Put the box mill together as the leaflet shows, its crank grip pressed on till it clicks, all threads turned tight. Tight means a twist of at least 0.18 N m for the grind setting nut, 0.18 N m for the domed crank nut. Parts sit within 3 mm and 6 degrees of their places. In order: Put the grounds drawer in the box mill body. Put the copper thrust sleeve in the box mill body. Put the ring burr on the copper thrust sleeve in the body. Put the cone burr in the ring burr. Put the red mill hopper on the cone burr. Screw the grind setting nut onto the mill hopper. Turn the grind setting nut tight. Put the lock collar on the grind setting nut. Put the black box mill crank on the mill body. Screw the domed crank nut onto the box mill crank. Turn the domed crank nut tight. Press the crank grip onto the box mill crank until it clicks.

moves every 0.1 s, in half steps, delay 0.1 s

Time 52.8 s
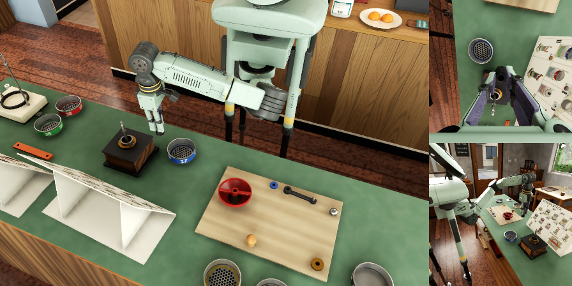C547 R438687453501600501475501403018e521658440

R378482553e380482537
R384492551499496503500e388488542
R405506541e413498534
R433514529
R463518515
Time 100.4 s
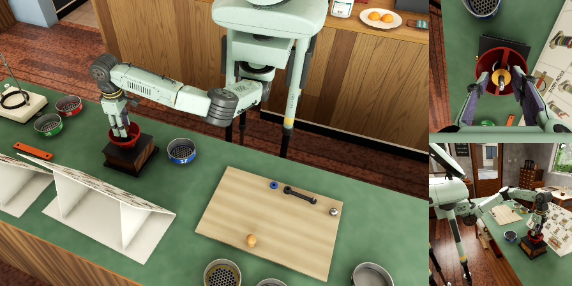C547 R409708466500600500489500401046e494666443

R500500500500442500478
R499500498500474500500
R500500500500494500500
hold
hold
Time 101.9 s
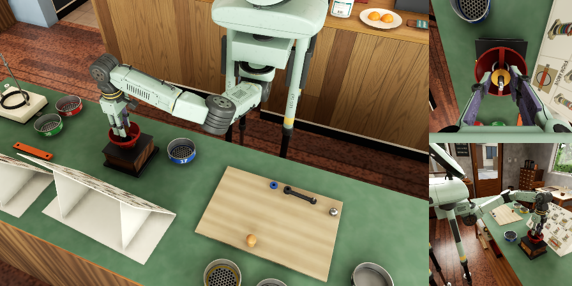C547 R409708466500600500454500411035e492673441

R501500502500606500500e493516497
R501500502500606500500e503496501
R502500499500608500500e503496501
R502500499500596500500
R501500502500578500500e496510498
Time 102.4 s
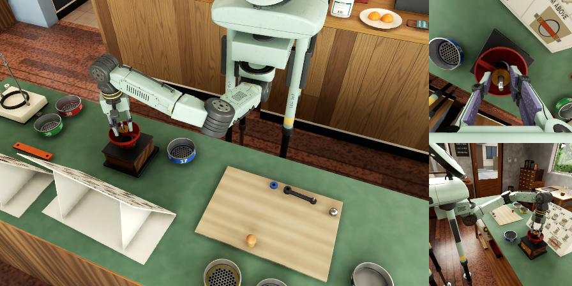C547 R409708466500600500400500500035e491676440

R501500502500566500500e505488501
R501500502500560500500e508484502
R503500501500552500500
R503500501500548500500
R503500501500540500500
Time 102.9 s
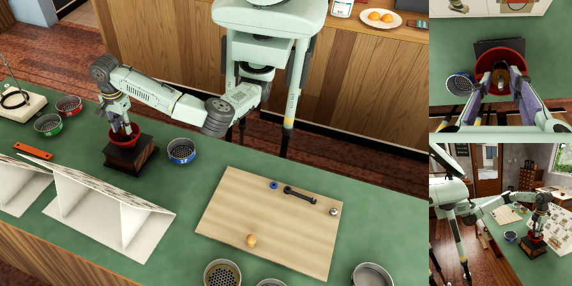C547 R409708465500600500414500551035e491675440

R503500501500536500500
R502500499500534500500e500500500
R502500499500534500500e503494501
R503500501500528500500e505488501
R503500501500520500500
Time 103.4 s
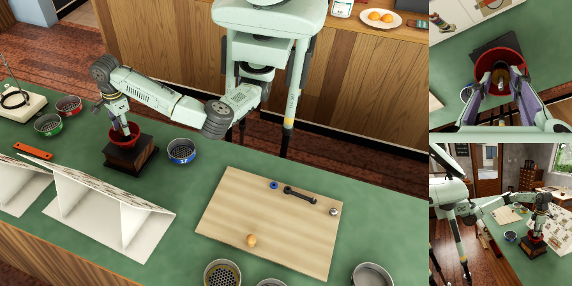C547 R409708465500600500435500576035e491677440

R500500500500492500500e497506499
hold
hold
hold
hold
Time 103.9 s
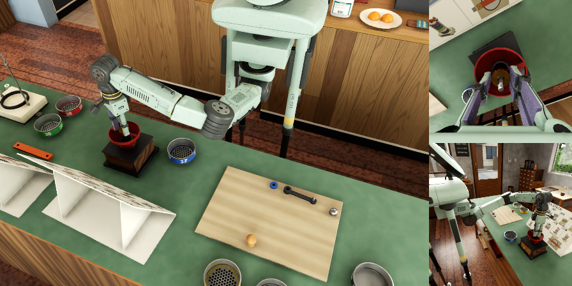C547 R409708465499600500437500577035e491677440

R502500499500498500512
hold
hold
hold
hold
hold
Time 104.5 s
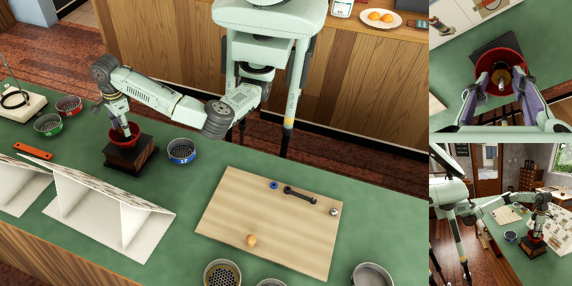C547 R409708465499600499436500577047e491677440

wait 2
R501478502502500499500
R501452502
R507426500500496500500e497460518
R522418494499490498500e509454515
R561442482501476497500e549468492
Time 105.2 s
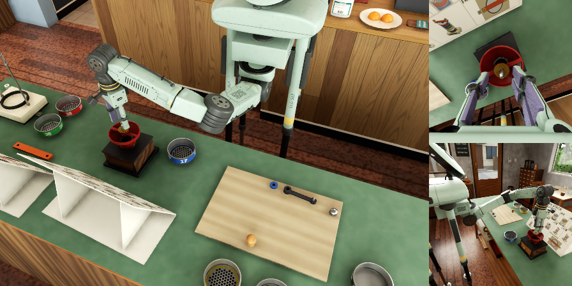C547 R410697465500600500434500575047e490672442

R600480473502460499495e594488467
R621510465500452500500e621504457
R622522466500452500500e626510464
R621530469502452499500e626514473
R625534467501450497500e631518482
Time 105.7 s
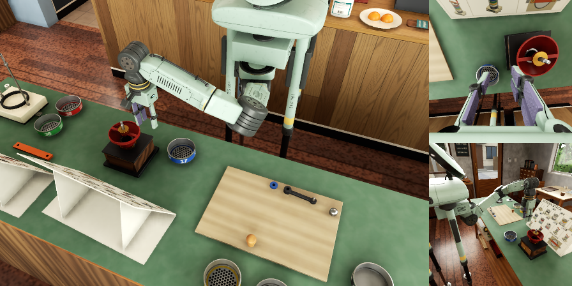C547 R441695457499600500409499542042e521670434

R624532465501450497500e634516494
R622532466502450499500e646494517
R623532468502450499500e648492533
R625532467503450498500e637510537
R620532467503452498500e624526540
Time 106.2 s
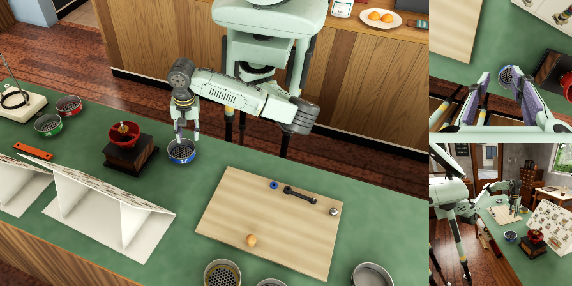C547 R474704447499600500400499497042e559672438

R620534467501452497500e623522554
R623532468499452498500e625502579
R625532467499450498500e619504589
R620530467502450499500e602520584
R618530467502452499500e589510594
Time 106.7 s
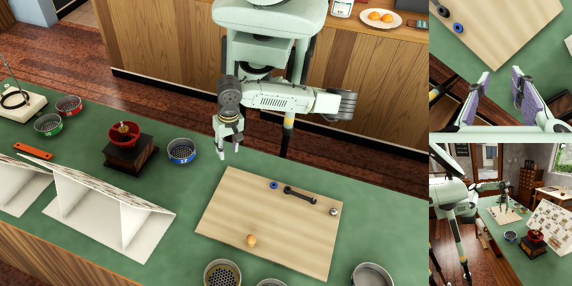C547 R506712439499600500412499453042e591676458

R622532466502452499500e580498606
R621532469499452498500e570508600
R608530470499456498500e551520577
R594532474499462498500e539526561
R562534484499476498500e522522536
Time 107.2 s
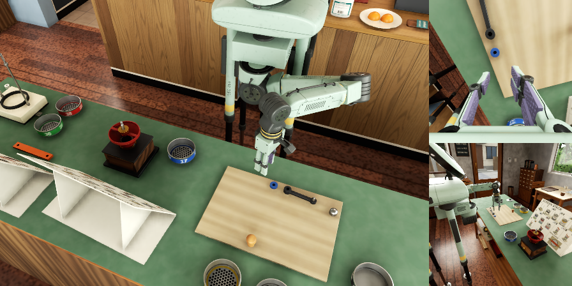C547 R534720431499600501436500423042e606679478

R533532492499490498500e513520518
R511524496e506512506
R503516498500500500500
hold
hold
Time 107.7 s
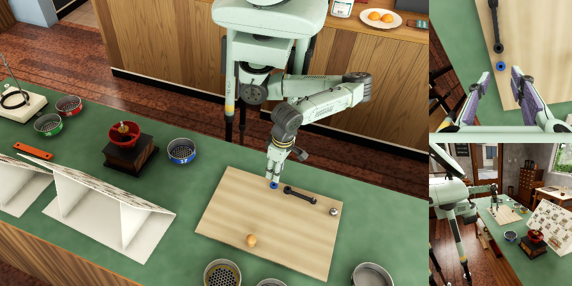C547 R541727429499600500443500418042e611684484

hold
R500524500
R500548500499500498500
R500564500e502526496
R498566501e504524500
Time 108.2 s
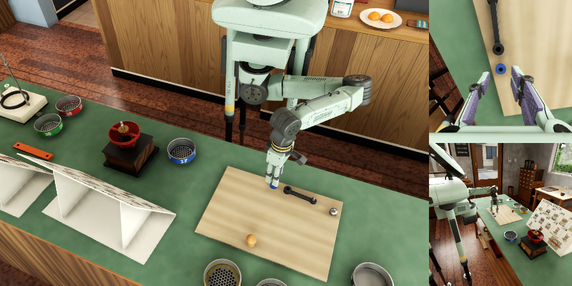C547 R541735429500600500443500418042e611688484

R498552501
R500530500500498500472
R500512500
R500502500500500500500
hold
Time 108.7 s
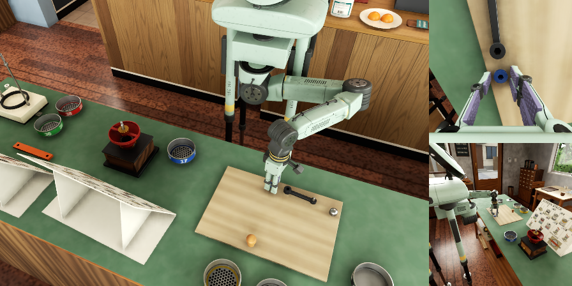C547 R541743429500600500443500418030e612691484

hold
hold
hold
hold
hold
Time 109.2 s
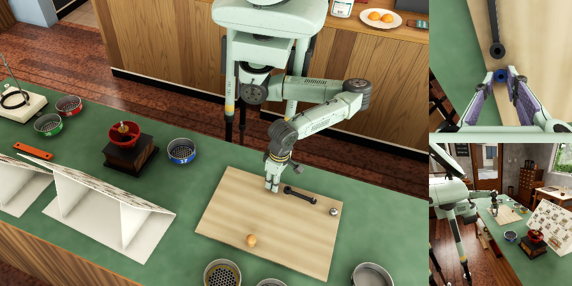C547 R541743429500600500443500418026e612691484

hold
R500476500
R500446500
R492414502500498500500e489454497
R479394503500494500500e479438489
R442400512500482500500e464424471
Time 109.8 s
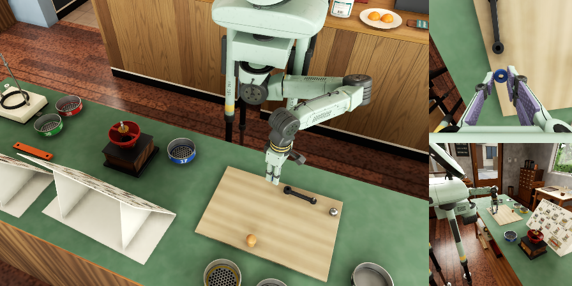C547 R540729429500600500444500417026e611686484

R405422520503472501500e449418454
R382448524503466501500e437420445
R370460529501462502500e428446427
R368466533498462501500e422476409
R372468532501462502500e415490404
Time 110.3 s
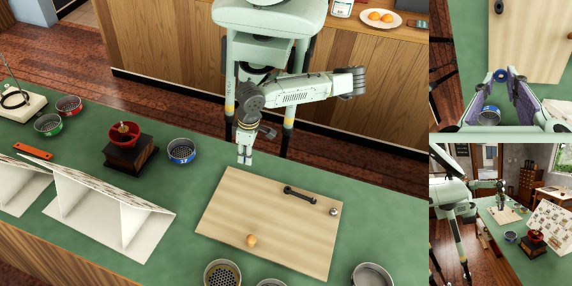C547 R509711436501600500473500404026e592665466

R369468534501462502500e401498401
R368468537501462502500e388498406
R371468538499462503500e379492423
R371468538499460503500e373490436
R374468538501462502500e368490451
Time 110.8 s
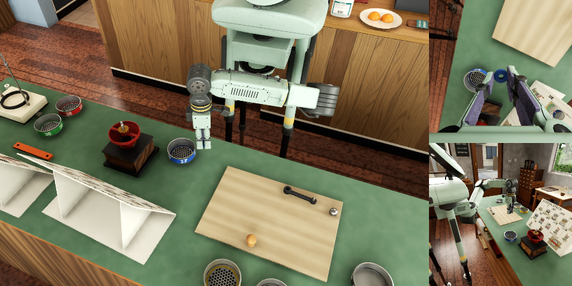C547 R477703445500600500505500400026e568663447

R373468537501462502500e365488465
R371466538498460501500e358492473
R374468538498462501500e362494487
R374470538499462503500e365490504
R373474537499462503500e368492517
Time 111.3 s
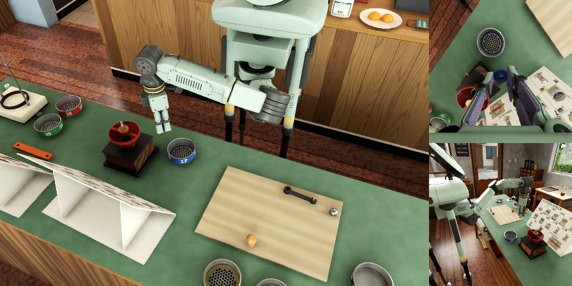C547 R439693457501600500543500410026e523660439

R372482535499462503500
R375494533499464503500e378500534
R402506526499470503500e401518525
R427514518499478503500
R460520508499488503500
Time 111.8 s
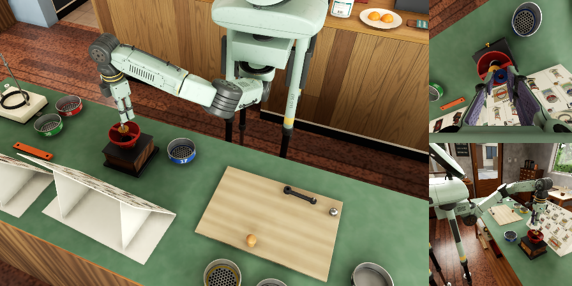C547 R412691465501600501566500425026e496660445

R482520501
R496516498498498501500
hold
R501504497
hold
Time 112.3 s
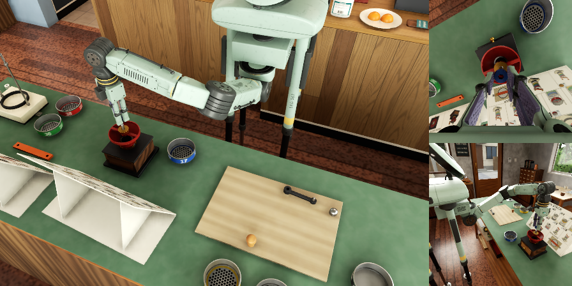C547 R409695466500600500569500428026e492663446

hold
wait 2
R500504500
R500508500
R500510500
R500510500
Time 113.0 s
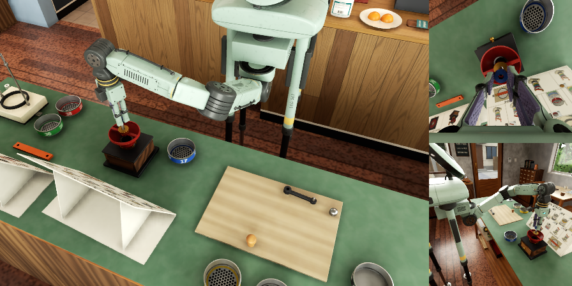C547 R409696466500600500569500428026e492663446

R500512500
R500510500
R500510500
R500510500
R500510500
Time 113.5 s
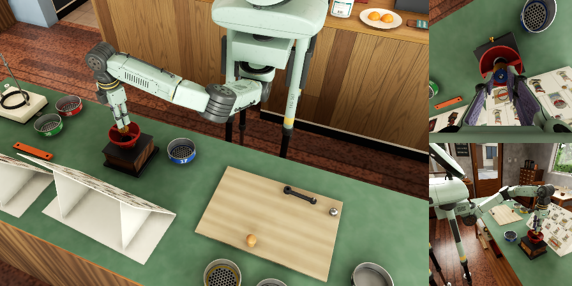C547 R409699466500600500569500428026e492665445

R500510500
R500512500
R500512500
R500510500
R500510500
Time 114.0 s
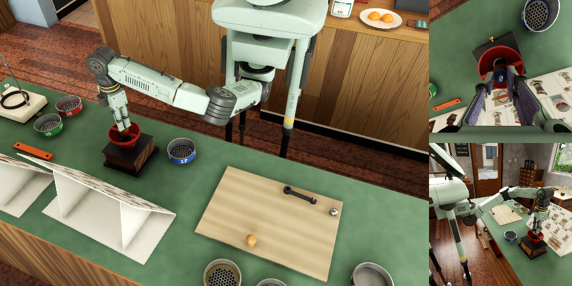C547 R409702466500600500569500428026e493666444

R500510500
R500510500
R500510500e504496500
R500510500e504496500
Re502502499
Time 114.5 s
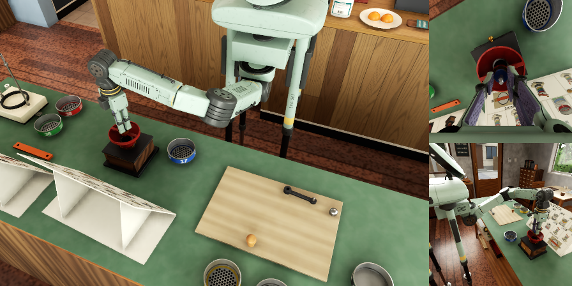C547 R409705466500600500569500428026e493667443

hold
R500500500
hold
R500500500500500500511
hold
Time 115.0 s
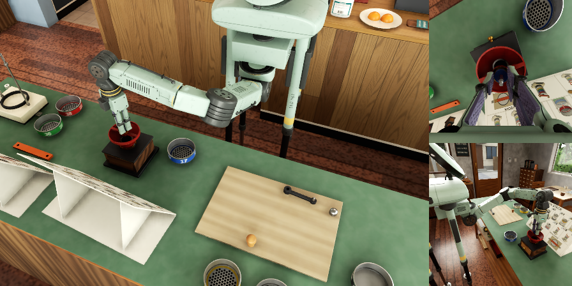C547 R409705466500600500569500428026e493667443

hold
hold
hold
hold
R500476500
R504452500500498500500
